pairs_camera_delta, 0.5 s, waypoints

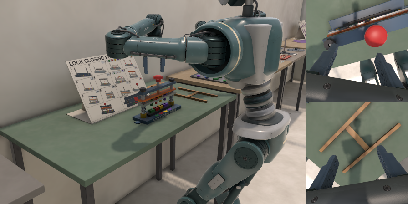R 230 -211 1582, -16 95 27, -35 -31 89, 70. L 4 -143 1254, 0 94 33, 94 -12 33, 67. Base. Camera 502, 0 -94 -33

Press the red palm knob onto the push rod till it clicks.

R: position x=+0 y=+0 z=+0 | L: position x=-51 y=+16 z=-99 rotation rx=-0.2 ry=+0.0 rz=+0.0 grip=+13 | base forward=+0 left=+0 turn_left=+0.0
